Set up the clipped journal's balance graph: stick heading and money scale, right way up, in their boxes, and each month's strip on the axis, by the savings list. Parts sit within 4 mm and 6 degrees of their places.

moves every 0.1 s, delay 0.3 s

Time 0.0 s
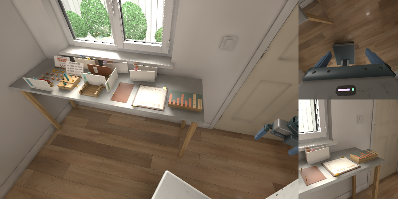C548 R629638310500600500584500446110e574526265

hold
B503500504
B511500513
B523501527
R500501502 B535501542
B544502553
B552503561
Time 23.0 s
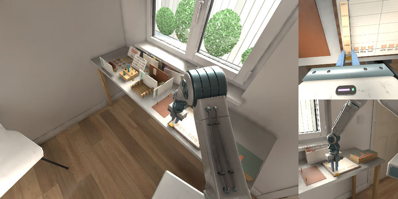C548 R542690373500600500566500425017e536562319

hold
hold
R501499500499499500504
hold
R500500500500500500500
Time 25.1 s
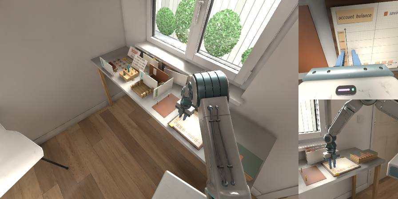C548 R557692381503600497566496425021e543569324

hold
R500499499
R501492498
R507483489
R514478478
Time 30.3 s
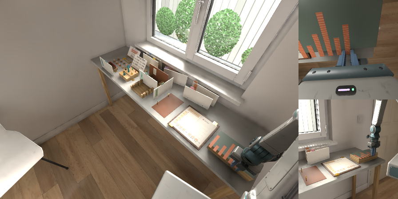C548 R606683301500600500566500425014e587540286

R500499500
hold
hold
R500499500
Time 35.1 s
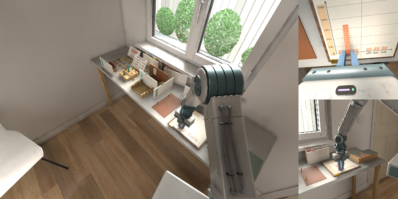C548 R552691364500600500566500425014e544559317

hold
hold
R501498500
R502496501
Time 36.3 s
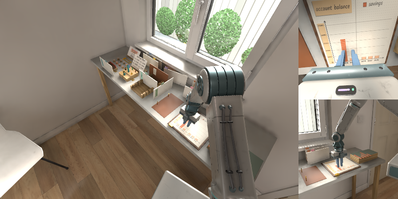C548 R561690368503600497566496425018e546561319

hold
hold
R501499500
R501493498
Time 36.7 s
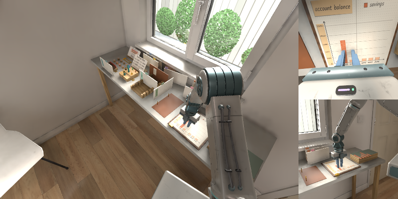C548 R562692368503600497567496426018e547562320

R506484491
R511478483
R518477474
R523479466501500501500
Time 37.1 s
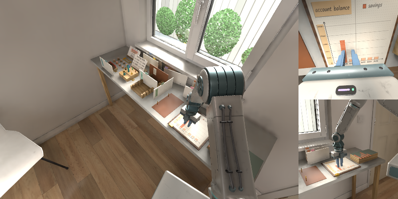C548 R562690367503600497567496426018e547561319

R526485461
R527490460
R527493460
R527493460500500500500
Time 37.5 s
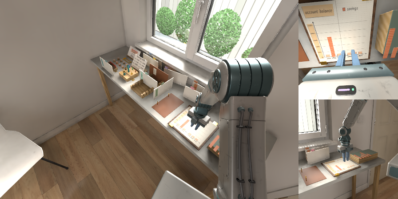C548 R570680355502600498567497426018e551551310

R527493459
R527494459500500501500
R527494459
R528493460501501500500
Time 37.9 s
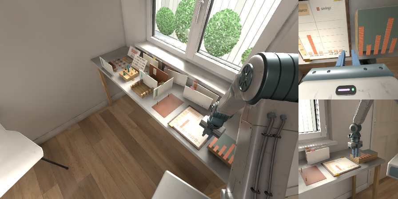C548 R582677337502600498567498426018e560543301

R527493460
R526494461500500500500
R522500467
R516507475500500501500
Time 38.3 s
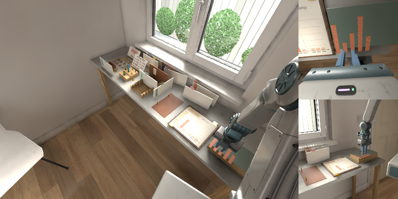C548 R593674320501600500566499425018e569537291

R509513487
R503514496
R500509500
hold
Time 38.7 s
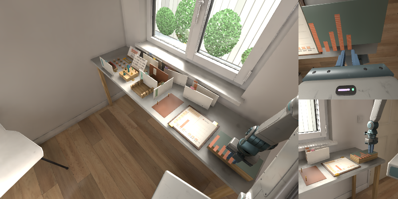C548 R601675307500600500566500425018e578535283

hold
R500500500
hold
hold
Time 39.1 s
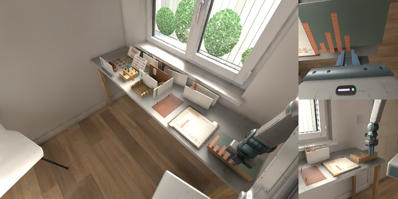C548 R602679306500600500566500425018e581537285

hold
R500504499
R500507499
R500507499
R500506500
R499507500
R500509500
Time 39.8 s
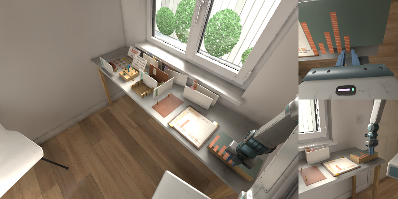C548 R602680306500600500566500425018e582538287

hold
hold
hold
hold
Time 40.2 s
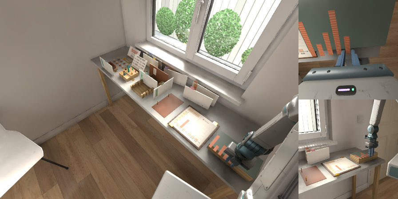C548 R602683306500600499566500425018e584540289

R500500500500500500493
hold
hold
hold
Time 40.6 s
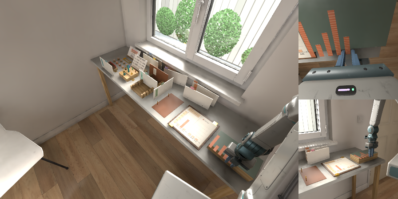C548 R602684306500600500566500425018e584541289

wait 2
R500499500500500499500
R500498500
R500497500
R500494500
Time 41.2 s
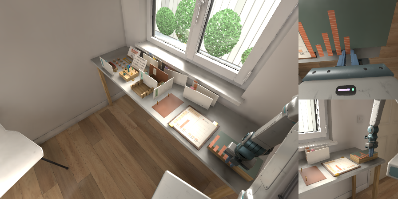C548 R602684306500600500566500425014e584541289

R499490502
R493488509
R485488517
R476493527
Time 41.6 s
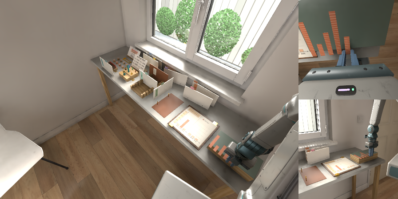C548 R602682306501600500566499425014e583539288

R469498534500500501500
R467500538
R467501538499500501500
R466502538499500501500
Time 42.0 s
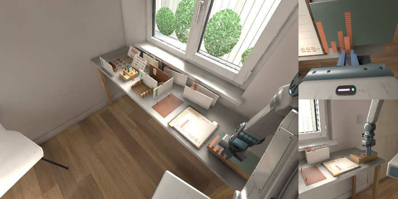C548 R594678315501600500566499425014e575537289

R466504538
R467505537500500501500
R467506537
R467507537500500501500
